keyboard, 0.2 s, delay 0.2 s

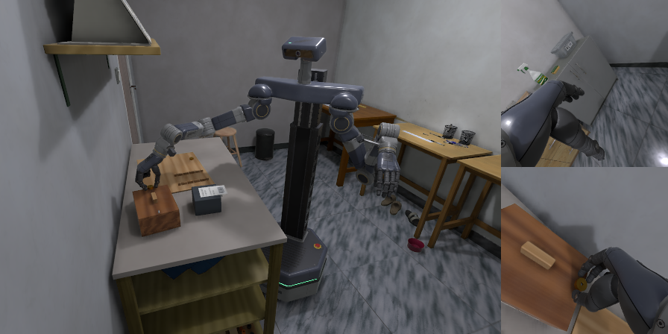R -405 581 989, 0 100 0, -88 0 -48, 25, tips 19 26 125, 23 67 126, 1 65 125, -10 41 62, -22 40 56. L 500 508 888, -6 98 -19, 28 20 94, 96, tips 15 12 123, 21 -106 124, 4 -106 125, -13 -107 122, -28 -104 102. Base. Camera 680, 1 44 90, 100 -3 0

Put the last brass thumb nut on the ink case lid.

R> r14 w1 z15 thumb 0 -6 0 index -1 6 0 middle 0 6 0 ring -1 0 1
